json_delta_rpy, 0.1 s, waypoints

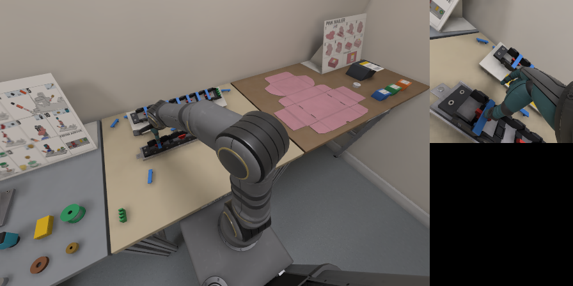R 494 151 901, 3 17 -98, 100 0 4, 44, tips 12 0 104, 13 77 106, 5 36 62. Base. Head -27 52. Camera 5 124 1375, 55 -29 -78, -46 -89 0

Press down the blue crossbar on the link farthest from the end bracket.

{"arm": {"position": {"x": -1.1, "y": 0.2, "z": -15.7}, "rotation": {"roll": -0.1, "pitch": 0.1, "yaw": 0.0}, "thumb": {"thumb_x": 0.5, "thumb_y": 0.9, "thumb_z": 0.2}, "index": {"index_x": 0.0, "index_y": 0.2, "index_z": 0.0}, "middle": {"middle_x": 0.0, "middle_y": 0.1, "middle_z": -0.1}}, "base": {"forward": 0.5, "left": 0.0, "turn_left": 0.1}, "head": {"pan": 0.3, "tilt": 0.0}}
